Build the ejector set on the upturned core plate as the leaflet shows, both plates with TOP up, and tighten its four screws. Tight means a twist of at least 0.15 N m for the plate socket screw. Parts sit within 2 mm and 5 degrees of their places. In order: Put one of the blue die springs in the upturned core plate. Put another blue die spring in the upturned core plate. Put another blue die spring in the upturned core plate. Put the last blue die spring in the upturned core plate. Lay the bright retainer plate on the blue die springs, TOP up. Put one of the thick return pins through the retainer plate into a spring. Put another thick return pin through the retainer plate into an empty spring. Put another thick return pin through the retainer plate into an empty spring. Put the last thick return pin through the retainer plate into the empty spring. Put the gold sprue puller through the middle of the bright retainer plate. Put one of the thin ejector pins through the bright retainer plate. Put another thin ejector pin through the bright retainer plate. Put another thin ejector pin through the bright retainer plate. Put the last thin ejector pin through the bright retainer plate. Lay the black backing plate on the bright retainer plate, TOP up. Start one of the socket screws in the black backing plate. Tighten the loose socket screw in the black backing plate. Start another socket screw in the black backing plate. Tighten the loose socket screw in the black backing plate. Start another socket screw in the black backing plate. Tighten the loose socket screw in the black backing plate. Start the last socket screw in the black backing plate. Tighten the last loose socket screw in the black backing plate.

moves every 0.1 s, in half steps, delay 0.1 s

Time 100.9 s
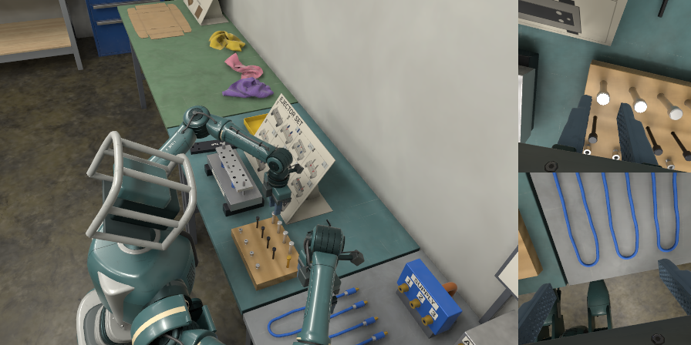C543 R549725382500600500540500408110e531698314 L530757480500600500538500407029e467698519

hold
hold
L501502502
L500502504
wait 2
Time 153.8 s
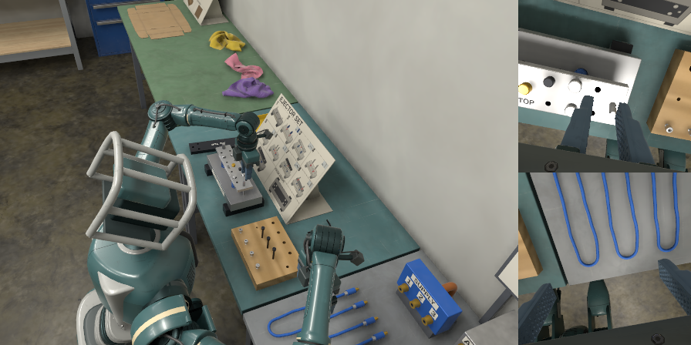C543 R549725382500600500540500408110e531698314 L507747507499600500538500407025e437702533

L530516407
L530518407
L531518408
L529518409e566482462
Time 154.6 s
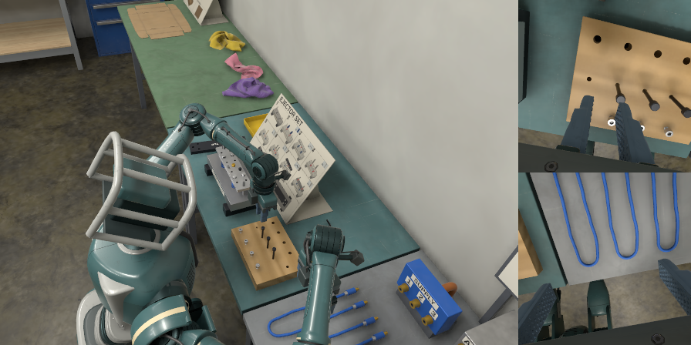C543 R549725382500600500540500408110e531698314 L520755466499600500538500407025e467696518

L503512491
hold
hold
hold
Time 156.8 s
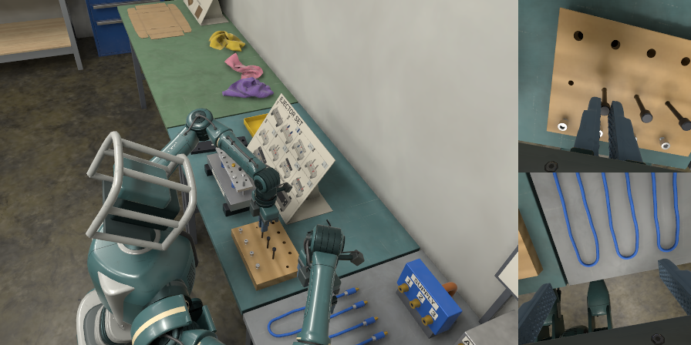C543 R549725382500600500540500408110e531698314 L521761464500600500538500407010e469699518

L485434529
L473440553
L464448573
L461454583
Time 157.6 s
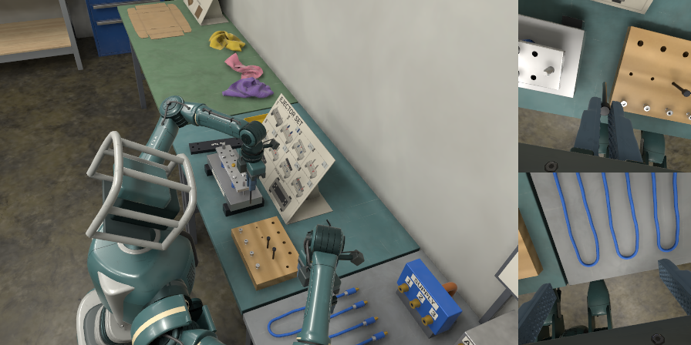C543 R549725382500600500540500408110e531698314 L509737489500600499538499407010e446695528

L461454583
L461456583
L462458584e455504508
L463478579
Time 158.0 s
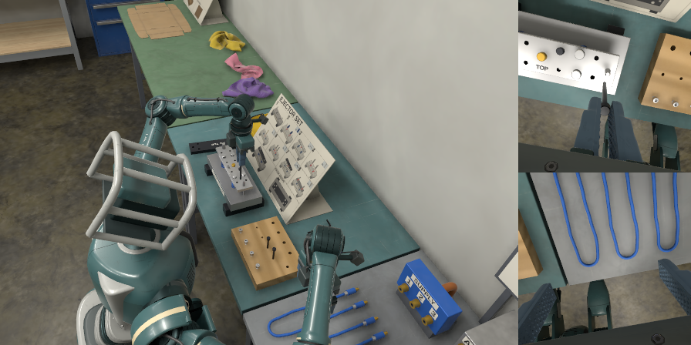C543 R549725382500600500540500408110e531698314 L500727507500600499537499407010e434698532

L466498572
L478524547
L491540520
L498530504
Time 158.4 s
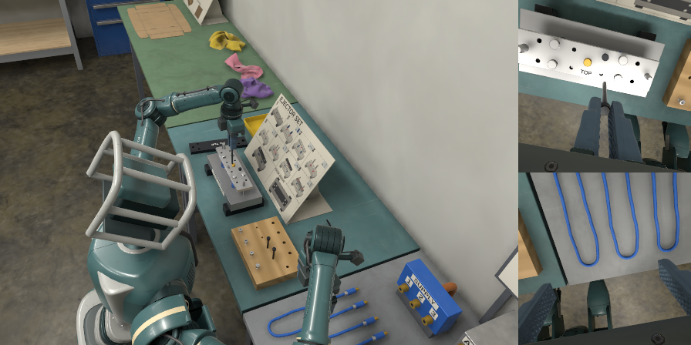C543 R549725382500600500540500408110e531698314 L493727522500600499538499407010e425703534

hold
hold
L502500499
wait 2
L500510500
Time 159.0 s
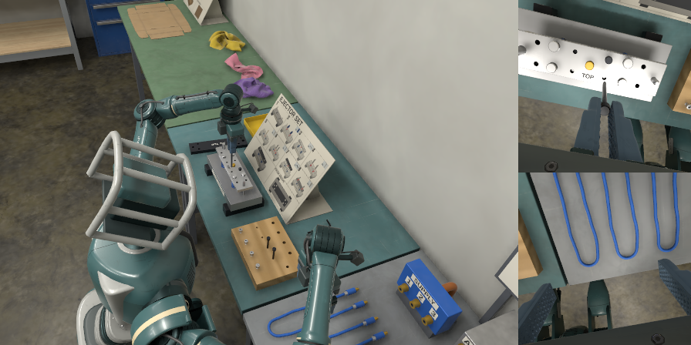C543 R549725382500600500540500408110e531698314 L493730522500600500538500407010e425703534

L500520500
L501522502
L503518501
L502514499
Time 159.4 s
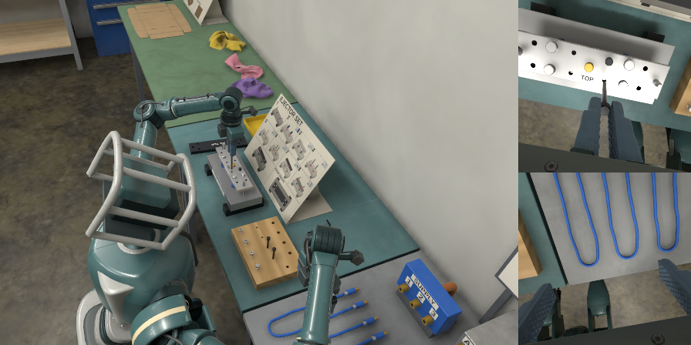C543 R549725382500600500540500408110e531698314 L493733522500600499538500407010e424705534

L500512500
L498512501
L500510500
hold
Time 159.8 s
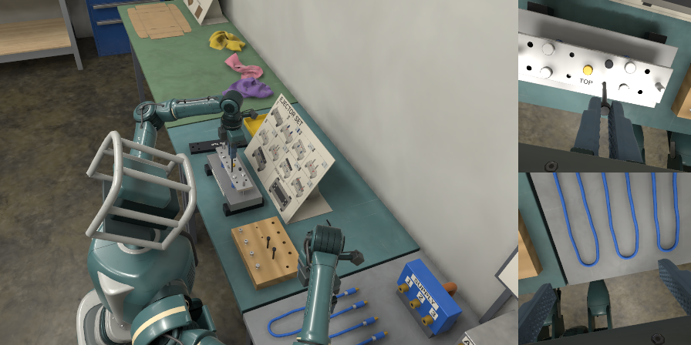C543 R549725382500600500540500408110e531698314 L493736522500600500538500407010e423706535

hold
L500500500
hold
L500504500
L500520500
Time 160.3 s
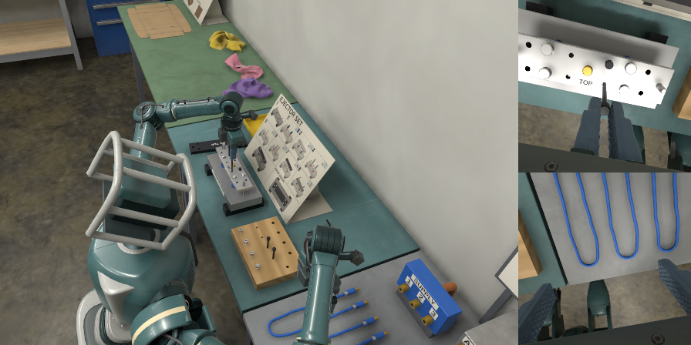C543 R549725382500600500540500408110e531698314 L493737522500600500538500407010e423706535

L500536500
L500546500
L500550500
L500550500e491510501
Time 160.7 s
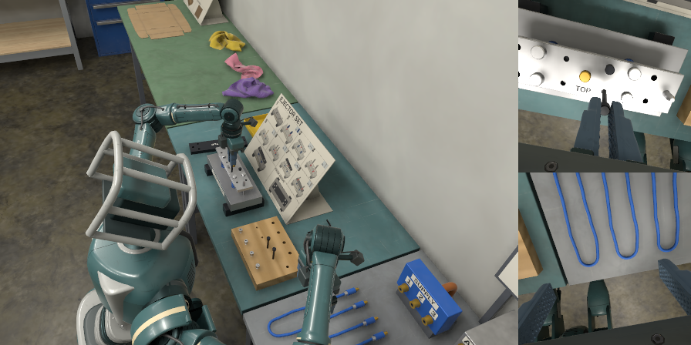C543 R549725382500600500540500408110e531698314 L493746522500600500538500407010e422710535

L500546500
L500532500
L500522500
L500510500
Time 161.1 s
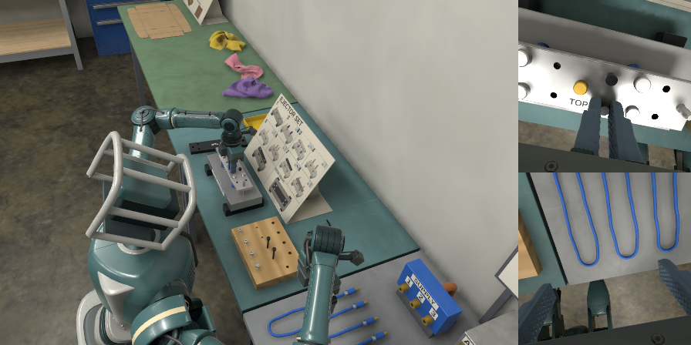C543 R549725382500600500540500408110e531698314 L493754522500600500538500407010e420711536

hold
hold
L500502500498500501510
L500502500500500500507
hold
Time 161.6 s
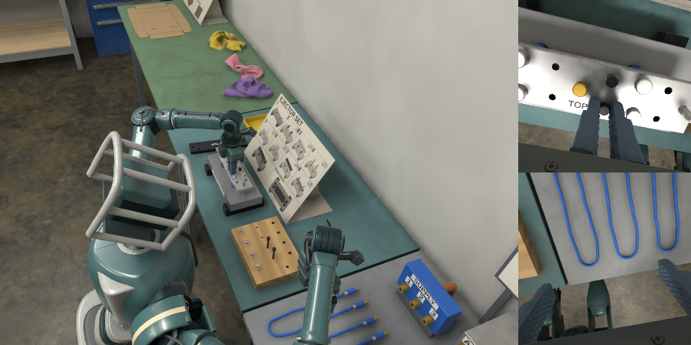C543 R549725382500600500540500408110e531698314 L493754522499600499538500407016e420711536

L500500500500500500500
L500484500
L501458497
L509446480500500500508
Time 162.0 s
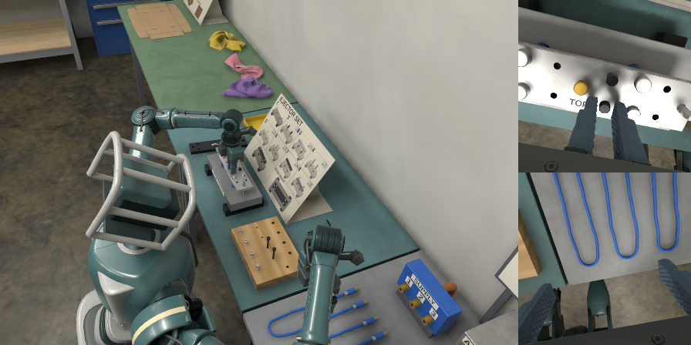C543 R549725382500600500540500408110e531698314 L493752522499600499538500407017e420711536

L522452453
L534474428e551464491
L542502411e559466488
L545518404
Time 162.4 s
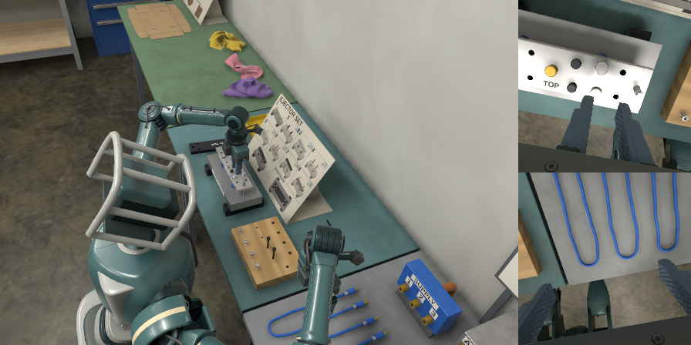C543 R549725382500600500540500408110e531698314 L500745508499600500538500407025e431703534

L546524401
L546524401
L546524401e580476469
L546522401
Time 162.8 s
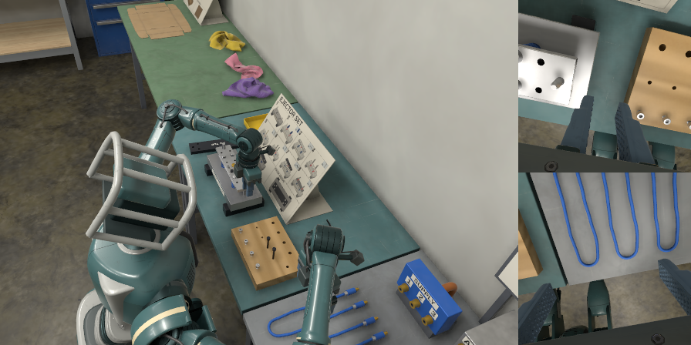C543 R549725382500600500540500408110e531698314 L509749489499600500538500407025e444700530

L546522401
L546524401
L547522403
L542520411e573492443
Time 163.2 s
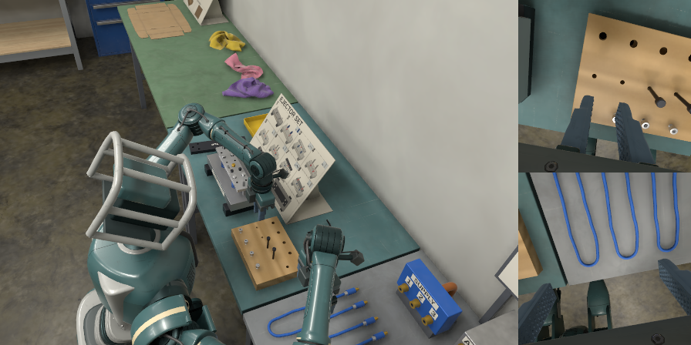C543 R549725382500600500540500408110e531698314 L519754468499600500538500407025e463697521

L534518428e556492450
L523510454
L511504481
hold
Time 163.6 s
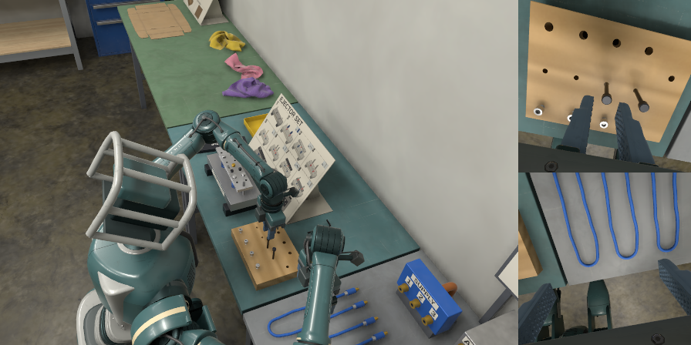C543 R549725382500600500540500408110e531698314 L525757454499600500538500407025e476695510

L500500500
hold
L500506500
L501518502
L501526502
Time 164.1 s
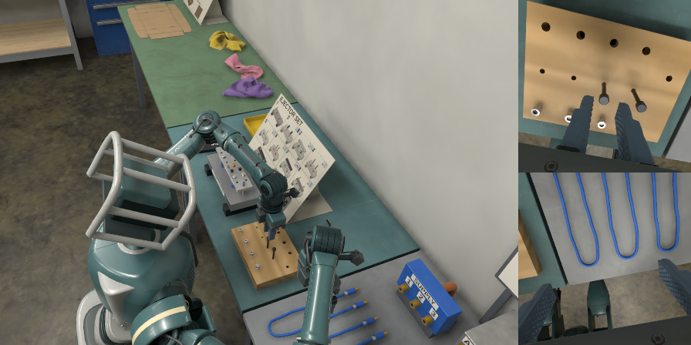C543 R549725382500600500540500408110e531698314 L525758454499600500538500407025e476696510

L500526500
L500518500
hold
hold
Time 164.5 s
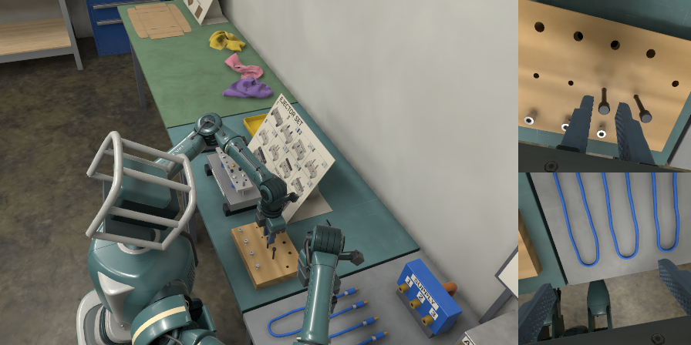C543 R549725382500600500540500408110e531698314 L525763454499600499538500407025e477698511

L498500501502500499475
hold
hold
hold
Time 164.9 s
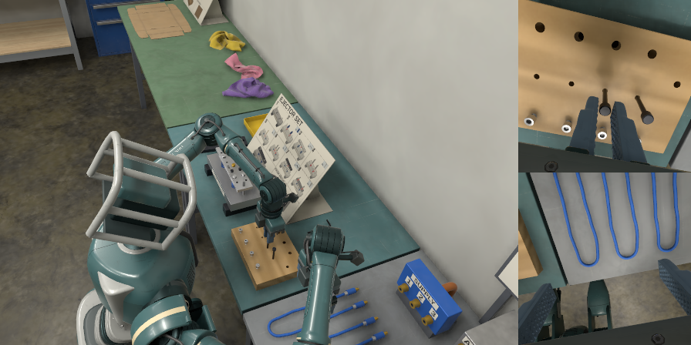C543 R549725382500600500540500408110e531698314 L525763454500600500538500407012e477698511

hold
hold
L500472500
L500442500
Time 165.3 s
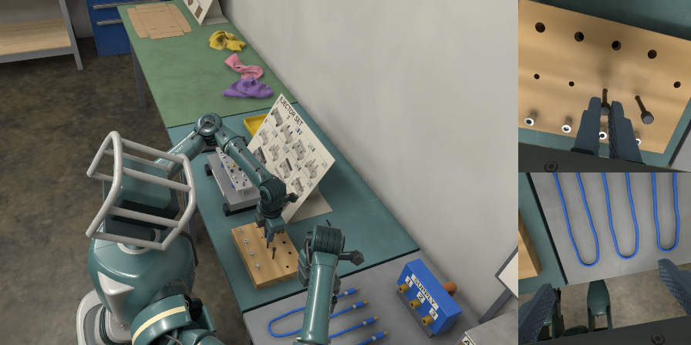C543 R549725382500600500540500408110e531698314 L525762454500600500538500407010e476697511

L500424500
L498416504e484464494
L495414515e477462498
L490418528e471468507
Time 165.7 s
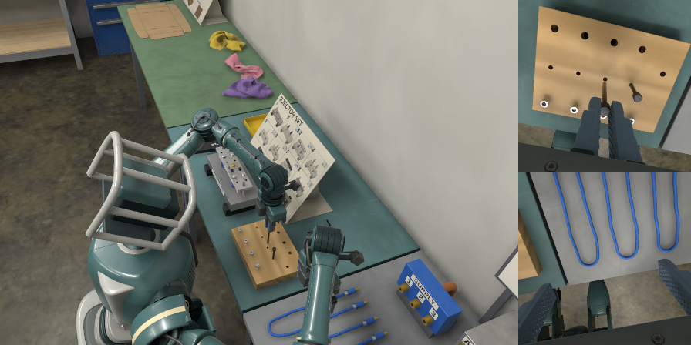C543 R549725382500600500540500408110e531698314 L525745455500600500538500407010e473690510

L482430550e461480521
L476440570e450490533
L468460587e441504545
L465480597e436512549
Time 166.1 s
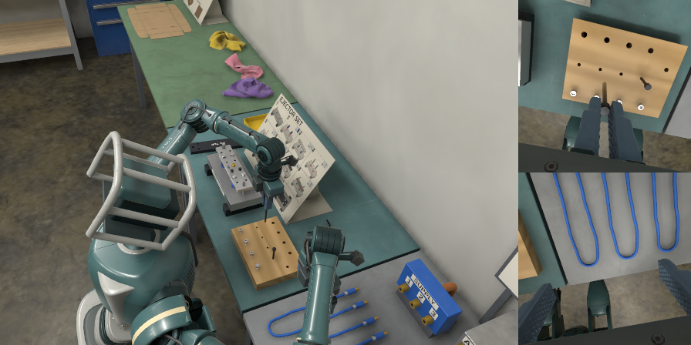C543 R549725382500600500540500408110e531698314 L522732465500600500538500407010e466687514

L464492602e433520548
L464496602e436524544
L464498602e437526539
L464498602e438526533
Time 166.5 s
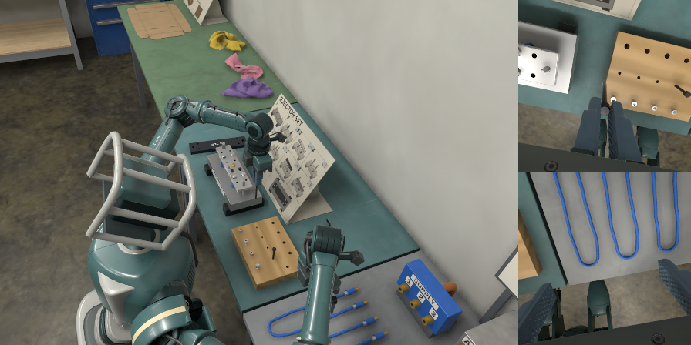C543 R549725382500600500540500408110e531698314 L514729487500600500538500407010e451691524

L465496604e442526528
L464496602e446524523
L464498602e450524518
L464498602e457522514
